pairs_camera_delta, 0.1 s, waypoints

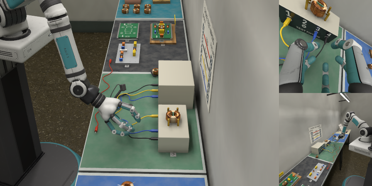R -29 125 1506, 79 59 17, -40 70 -59, 56, tips 0 -36 147, 34 -11 146, 22 29 146, -21 29 146, -35 -11 146. Base. Camera 1037, -1 -83 -55

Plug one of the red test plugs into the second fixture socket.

position x=-40 y=-11 z=+28 rotation rx=+1.5 ry=+16.2 rz=+14.1 grip=+1 index index_x=+1 index_y=+0 index_z=+0 middle middle_x=+0 middle_y=+1 middle_z=+0 ring ring_x=+0 ring_y=+0 ring_z=+0 little little_x=-1 little_y=+0 little_z=+0 | base forward=+0 left=+0 turn_left=+0.0
